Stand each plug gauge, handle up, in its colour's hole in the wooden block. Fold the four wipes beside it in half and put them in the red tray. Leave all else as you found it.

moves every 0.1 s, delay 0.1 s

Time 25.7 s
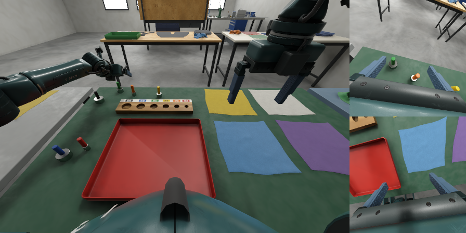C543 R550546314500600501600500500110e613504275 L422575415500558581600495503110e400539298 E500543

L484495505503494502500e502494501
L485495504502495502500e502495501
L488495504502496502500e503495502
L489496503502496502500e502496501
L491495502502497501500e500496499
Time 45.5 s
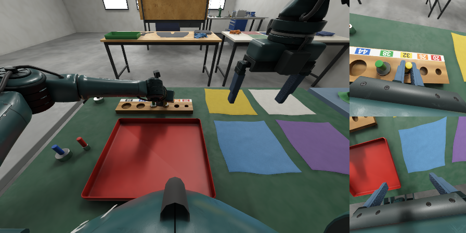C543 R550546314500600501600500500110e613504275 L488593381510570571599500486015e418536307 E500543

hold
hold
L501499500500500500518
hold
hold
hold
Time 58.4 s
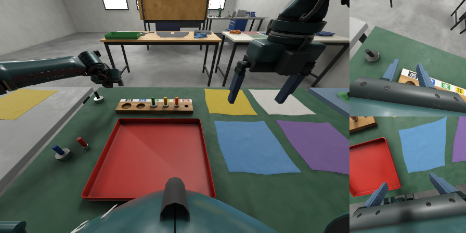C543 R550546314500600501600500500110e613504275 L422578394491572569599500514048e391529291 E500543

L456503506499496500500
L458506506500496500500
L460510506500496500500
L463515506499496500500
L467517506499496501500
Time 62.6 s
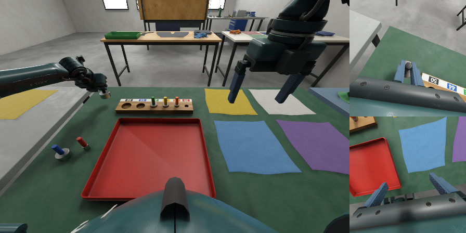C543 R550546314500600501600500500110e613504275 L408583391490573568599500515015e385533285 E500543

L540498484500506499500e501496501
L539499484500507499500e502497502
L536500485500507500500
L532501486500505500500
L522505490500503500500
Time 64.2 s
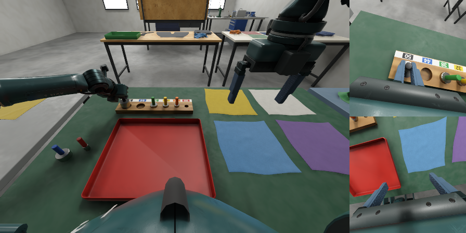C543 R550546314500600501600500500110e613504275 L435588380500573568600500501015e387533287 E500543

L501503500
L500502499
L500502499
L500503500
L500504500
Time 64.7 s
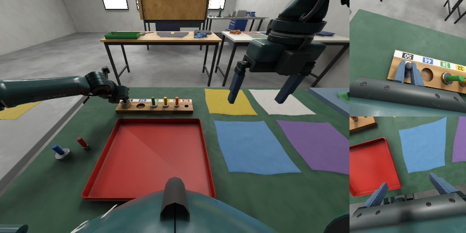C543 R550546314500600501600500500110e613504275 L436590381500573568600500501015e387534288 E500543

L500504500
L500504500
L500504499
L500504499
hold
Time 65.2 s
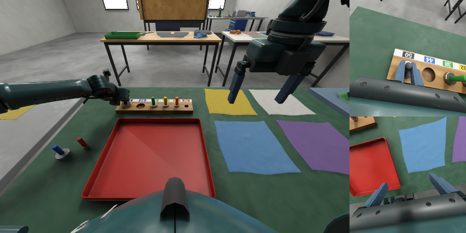C543 R550546314500600501600500500110e613504275 L435593381500573568600500501015e388535288 E500543

hold
L500501500500500500518
hold
hold
hold
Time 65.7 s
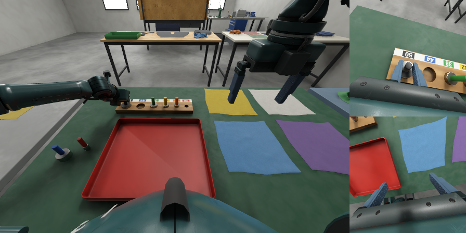C543 R550546314500600501600500500110e613504275 L435594381500573568600500501033e388535288 E500543

L500500500
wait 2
L500494500
L500488500e500491499
L500481500
L500477498499500500503
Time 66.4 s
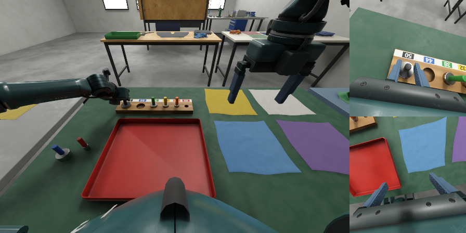C543 R550546314500600501600500500110e613504275 L435591381500573569600500501033e388534288 E500543

L496478492498500500500
L492481484497499500503
L487485474495498500500
L484490466494498500500
L481494463493498500500
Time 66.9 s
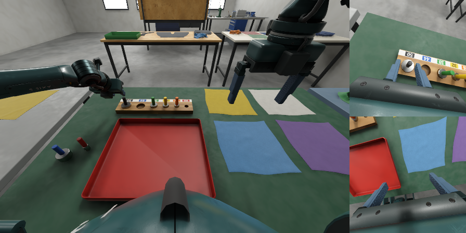C543 R550546314500600501600500500110e613504275 L432580374499576565600500502039e383529282 E500543

L479497463492498500504e482497472
L478500464492498499500
L477502463492498499500
L476502463492497500500
L477502464492497500503
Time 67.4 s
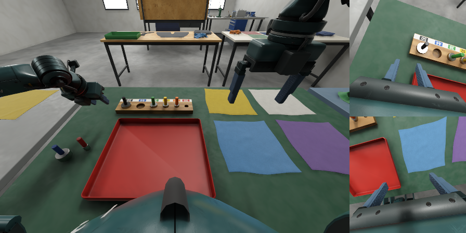C543 R550546314500600501600500500110e613504275 L421579353497584554600499506043e373529266 E500543

L477502464492498499500
L477502463492498499500
L477502463493498499500
L477502463493497500504
L478504464492497500500
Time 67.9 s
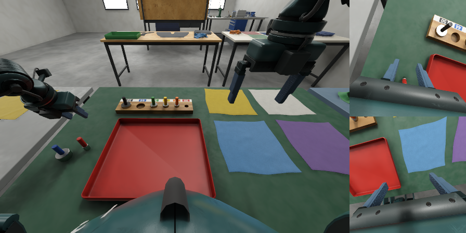C543 R550546314500600501600500500110e613504275 L406580331496591540599499511049e366537244 E500543

L481506465492498499500
L486511466493498499500
L492516469495498500500
L495516476497499500500
L497512483497499500500
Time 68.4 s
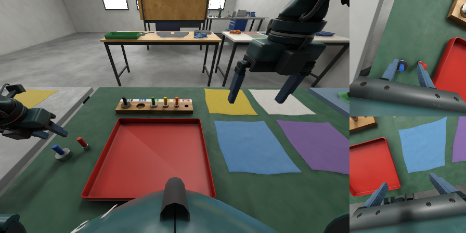C543 R550546314500600501600500500110e613504275 L399585313496595530599500515050e366542231 E500543

L499507491
hold
hold
hold
L500502501500500500497
L500504500500500500493e501504500
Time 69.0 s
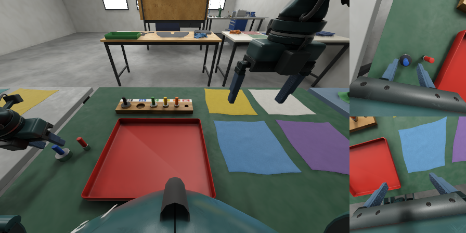C543 R550546314500600501600500500110e613504275 L398588309496596527599500516050e366544227 E500543

L499507500
L498509501500500500495
L499511500500500500500
L499511500500500500495
L498510500
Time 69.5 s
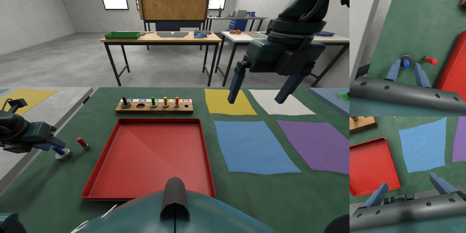C543 R550546314500600501600500500110e613504275 L398593309496596527599500516033e366545227 E500543

L498510501500500500497
L499508501
L500505500
L500503500
hold
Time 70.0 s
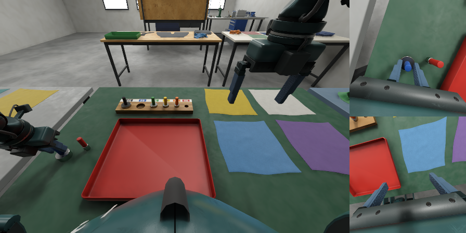C543 R550546314500600501600500500110e613504275 L397597309496596527599500516030e366545227 E500543

hold
L500500500500500500493
hold
hold
L500500500500500500493
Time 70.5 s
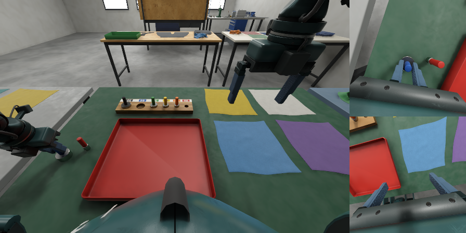C543 R550546314500600501600500500110e613504275 L397597309496596527599500516023e366545227 E500543

hold
L500500500500500500494
hold
L500500500500500500494
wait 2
L500495500
L500489500
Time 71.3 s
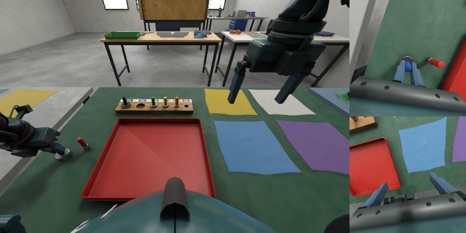C543 R550546314500600501600500500110e613504275 L397597309496596527599500516016e366545227 E500543

L500481500
L500476500
L501475500
L502475502
L506475508
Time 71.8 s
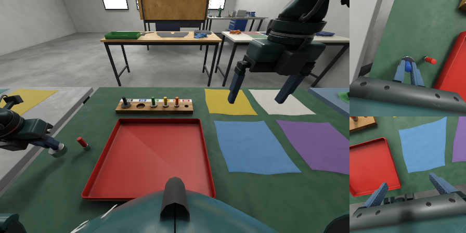C543 R550546314500600501600500500110e613504275 L397588309496596527599500516016e366544227 E500543

L511476516
L517477523
L521479527
L524486530501501500500
L526494531501502500500e508479537
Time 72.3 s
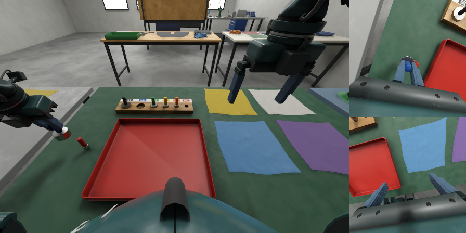C543 R550546314500600501600500500110e613504275 L406574320496596527599500515016e367535247 E500543

L528498531500503500500
L528498532500503500500
L528500532500503500500
L528499532501503500500
L528499531501503500500
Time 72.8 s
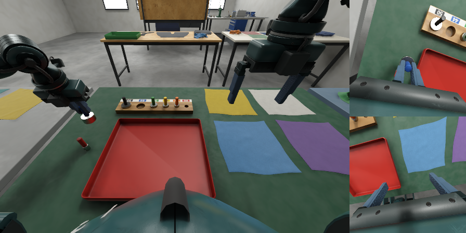C543 R550546314500600501600500500110e613504275 L419574337497596527599500511016e373527264 E500543

L528499531
L529499532500502500500
L529499532500503500500e527491531
L528499531501503500500e528493529
L527498532501503500500e529495527
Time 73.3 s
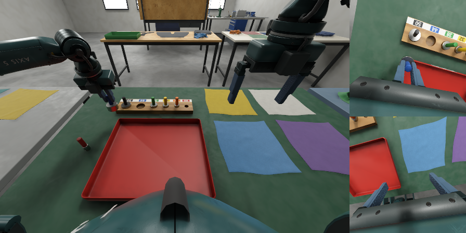C543 R550546314500600501600500500110e613504275 L436574354498596527600500506016e386522283 E500543

L527500531500503500500
L526502530501503500500
L521507527
L516514523
L512519520500500500500
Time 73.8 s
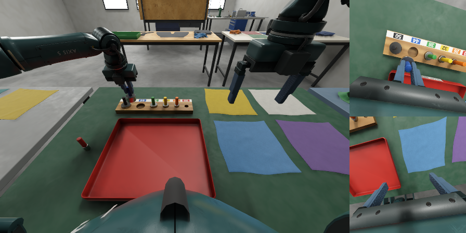C543 R550546314500600501600500500110e613504275 L450576371500596527600500501016e402522298 E500543

L509520517
L506518511
L503516506
L501512502
L500508500
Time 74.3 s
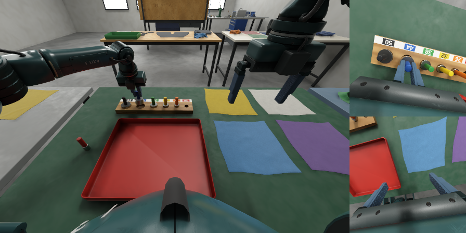C543 R550546314500600501600500500110e613504275 L455586379500596527600500501016e411528303 E500543

hold
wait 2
L500499500
hold
L500501499
L500503499
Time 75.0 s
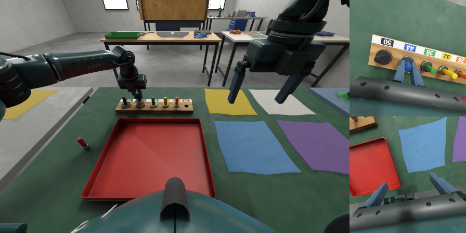C543 R550546314500600501600500500110e613504275 L455589380500596527600500501016e411529304 E500543

L499503499
L499502500
L500503500
L501504500
L501504500
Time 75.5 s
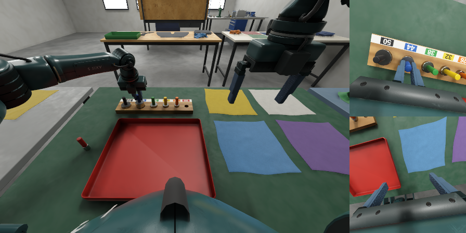C543 R550546314500600501600500500110e613504275 L454591379500596527600500501016e410530304 E500543

L500503500
L500504499
L500504499
L500504500
L500503500
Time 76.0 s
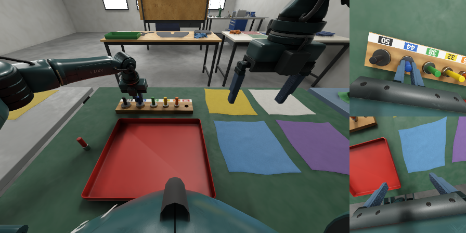C543 R550546314500600501600500500110e613504275 L455594379500596527600500501016e410532304 E500543

L500502500
hold
hold
L500502500500500500517
hold
L500501500
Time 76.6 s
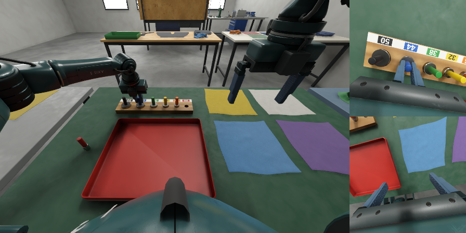C543 R550546314500600501600500500110e613504275 L454595380500596527600500501019e410532304 E500543

hold
hold
hold
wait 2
L500494500
L500487500500500500503
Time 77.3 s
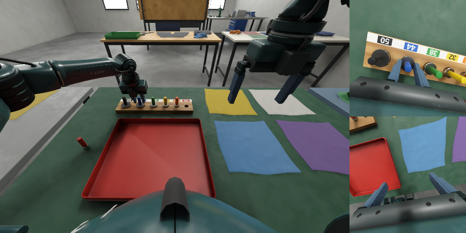C543 R550546314500600501600500500110e613504275 L454595379500596527600500501033e410532304 E500543

L499480499
L499476498
L496477491501500500500
L491481482502500500504
L485486473503500500500
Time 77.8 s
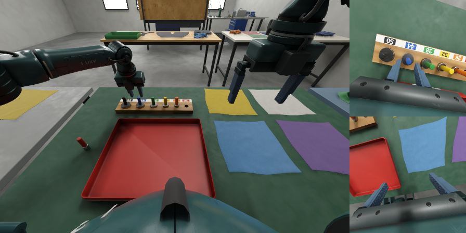C543 R550546314500600501600500500110e613504275 L453584376500596529600500501039e408527302 E500543

L481491467503500500500e466489475
L477496465502500500500e465494472
L476499465502500500504e466500471
L475501465e467503469
L474502465501500500500e469505467
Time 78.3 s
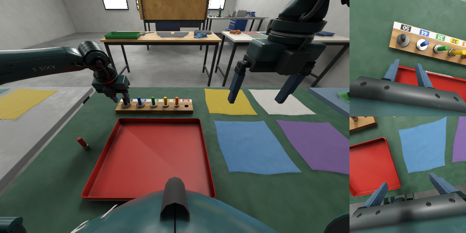C543 R550546314500600501600500500110e613504275 L440580356500594534600500501044e386524285 E500543

L474502465502500500500e471508465
L474502465502500500504e473507462
L474502466501500500500e475511461
L474501466501500500500e478512459
L474502466502500500500
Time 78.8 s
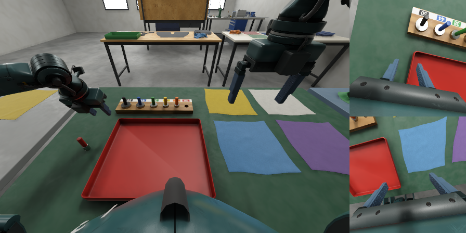C543 R550546314500600501600500500110e613504275 L425581337500593538600500501048e372529263 E500543

L475503466502500500500
L478508468501500500500
L482513471501500500503
L487514477
L492512484
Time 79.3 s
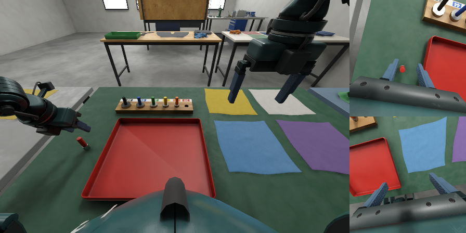C543 R550546314500600501600500500110e613504275 L415585321500591541600499501051e366538243 E500543

L496507492
hold
hold
L500500501
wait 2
L500502500500500500496
L500505500500500500493
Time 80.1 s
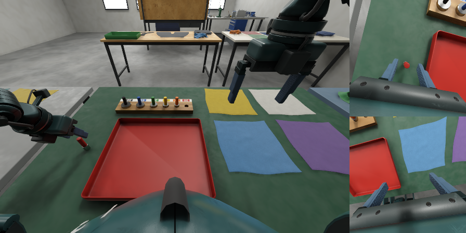C543 R550546314500600501600500500110e613504275 L413588318500591541600500501051e365540237 E500543

L500508500500500500493
L500509500500500500494
L500510499
L500510499500500500495
L500511500
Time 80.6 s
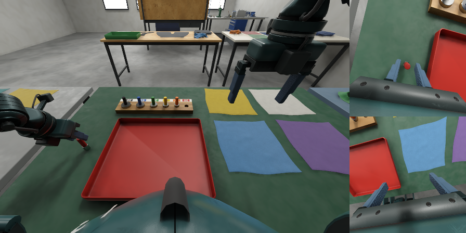C543 R550546314500600501600500500110e613504275 L413592318500591541600500501038e365541237 E500543

L499510500500500500497
L500508500
L500506500
hold
hold
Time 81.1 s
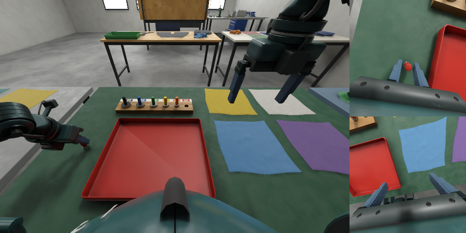C543 R550546314500600501600500500110e613504275 L413597318500591541600500501030e365541237 E500543

L500500500500500500493
hold
L500500500500500500493
hold
L500500500500500500494
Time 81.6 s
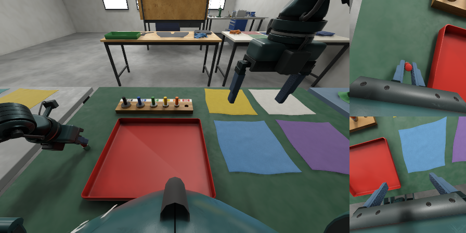C543 R550546314500600501600500500110e613504275 L413597318500591541600500501016e366541238 E500543

hold
L500500500500500500494
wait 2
L500494500
L500487500
L500480500
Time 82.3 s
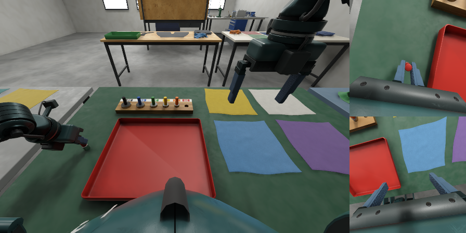C543 R550546314500600501600500500110e613504275 L413596318500591540600500501015e366541237 E500543

L501475500
L504474502
L509475506
L518477512
L528480517
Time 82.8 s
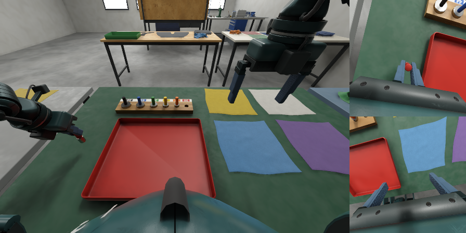C543 R550546314500600501600500500110e613504275 L416582320500591541600500501015e366537244 E500543

L533484520e510477542
L535489520501501500500e514476541
L537495520501503500500e517478540
L539499519500504500500
L539500520500503500500
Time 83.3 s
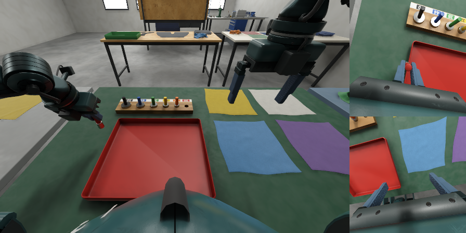C543 R550546314500600501600500500110e613504275 L433576330500591541600500499015e372527263 E500543

L538500520500503499500
L538500520500503499500
L539500519500504500500
L539499520501504500500
L538499520501503500500e532492528
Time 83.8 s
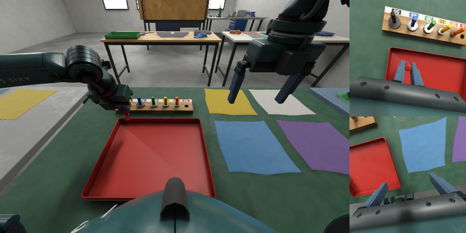C543 R550546314500600501600500500110e613504275 L455576341503592540600500492015e387521284 E500543

L538500520501503499500e534493526
L538500519500503500500
L538500519500504500500
L539499519500504499500
L539499520501503499500
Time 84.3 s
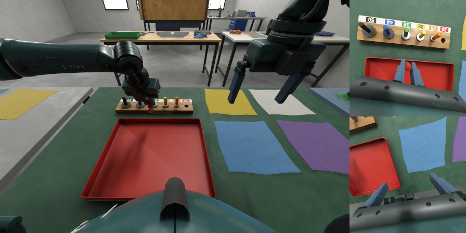C543 R550546314500600501600500500110e613504275 L476576352506592540599500486015e405519298 E500543

L538500520501503500500
L538500520500503500500
L538500519500503500500
L538500519501504500500
L537500520501503500500
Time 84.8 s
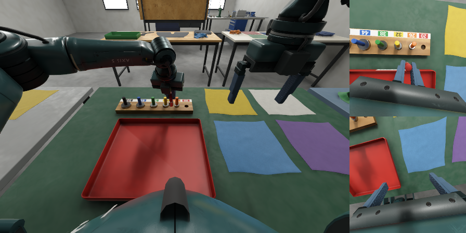C543 R550546314500600501600500500110e613504275 L500576364509592539598500479015e431522308 E500543

L531505521500502500500
L524510522
L516514523501501499500
L511517522
L507518516
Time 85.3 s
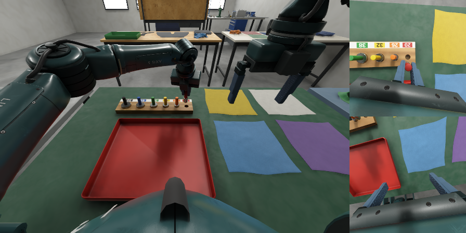C543 R550546314500600501600500500110e613504275 L515581376510592539597499476015e449529311 E500543

L504517510
L501513505
L499509501
hold
L500501500
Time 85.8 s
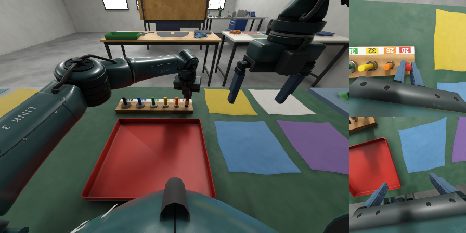C543 R550546314500600501600500500110e613504275 L516588380511591539597499476015e452533311 E500543

hold
hold
L499502499
L499504498
L499504499
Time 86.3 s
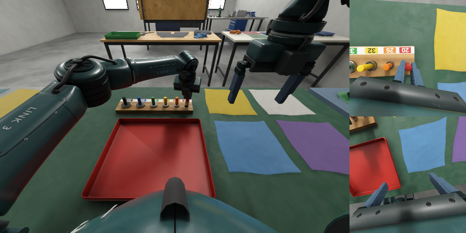C543 R550546314500600501600500500110e613504275 L516589380511591539597499476015e451533311 E500543

L499503500
L499503500
L500504500
L500505500
L500505500
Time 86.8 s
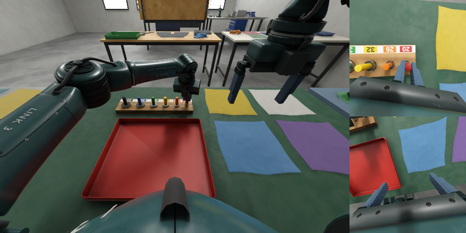C543 R550546314500600501600500500110e613504275 L516592379510591539597499476015e451534311 E500543

L500504500
L500504500
L500505500
L500505500
L500503500
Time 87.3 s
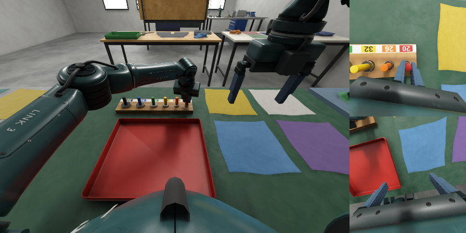C543 R550546314500600501600500500110e613504275 L516594379511591539597499476015e451536311 E500543

hold
hold
L500502500500500501518
hold
L500501500
hold
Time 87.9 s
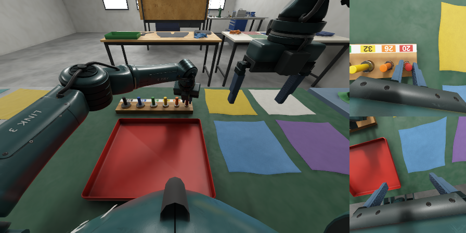C543 R550546314500600501600500500110e613504275 L516595379510591540597500476032e452536311 E500543

hold
hold
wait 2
L500495500
L500488500
L500482500
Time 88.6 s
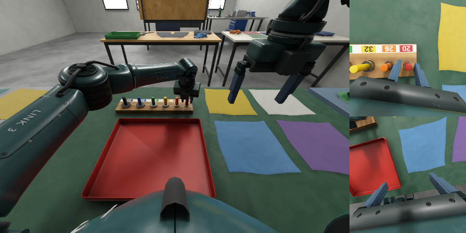C543 R550546314500600501600500500110e613504275 L516592379510591540597500476033e452535311 E500543

L500478500500500499503
L499477498499499500500
L497479495498497500504
L494483489497493500500
L491486484495490501504
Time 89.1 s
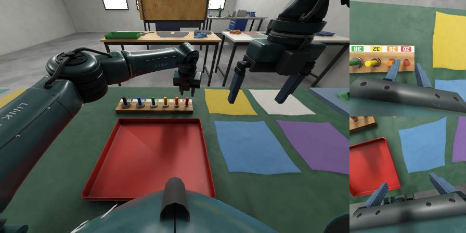C543 R550546314500600501600500500110e613504275 L515582378509592538598499480040e451530311 E500543

L491488482494488501500
L491488481494488500504e494486498
L490489481494488500500
L489489481494488501500
L492491484495490501500
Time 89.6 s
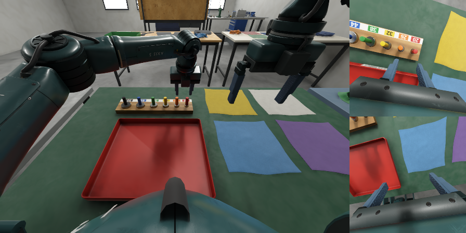C543 R550546314500600501600500500110e613504275 L509575366499596528600499504048e446522309 E500543

L495493490497493500500
L497497495498497500500
L499499498
hold
hold
B500499500
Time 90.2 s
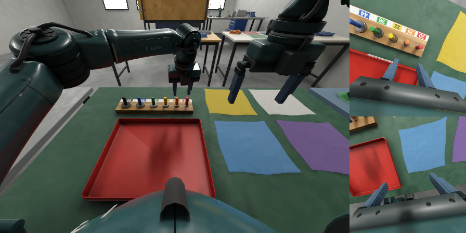C543 R550546314500600501600500500110e613504275 L507573363498597525599500511048e445520309 E500543

B498494500
B497487500
B495481500
B494476500
B493472500
